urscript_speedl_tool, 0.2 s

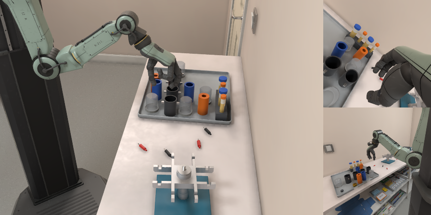R 7 702 1137, 0 99 -11, 99 -1 -13, 50, tips 19 22 149, 31 91 150, 8 90 149, -13 48 80. Base. Camera 883, 0 58 81, 100 0 0

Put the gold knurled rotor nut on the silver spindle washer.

speedl(in_tool([0.170, -0.044, -0.009, -0.10, 0.02, -0.73]), a=5)
rq_move(145)
set_thumb([0.000, 0.000, 0.000])
set_index([0.000, 0.000, 0.000])
set_middle([0.000, 0.000, 0.000])
set_ring([0.000, 0.000, 0.000])
set_base([0.000, 0.000, 0.00])
